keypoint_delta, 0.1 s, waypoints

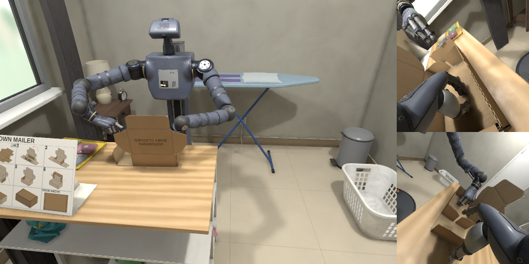R -455 620 1149, 21 98 -1, 98 -21 -7, 96, tips 15 -11 123, 23 101 126, 6 105 125, -10 40 66, -22 39 59. L -204 728 1129, -1 100 0, 100 0 -7, 20, tips 16 -30 123, 23 -65 124, 6 -65 125, -10 -42 59, -22 -41 53. Base. Camera 745, -2 47 88, 100 3 0

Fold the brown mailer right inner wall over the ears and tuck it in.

R500505498523495498478504501t500516502i500491500m500486501r500500500l501500500 L501512500505500501496500502t500501501i500499501m500499500r500501503l501501502 B500500500
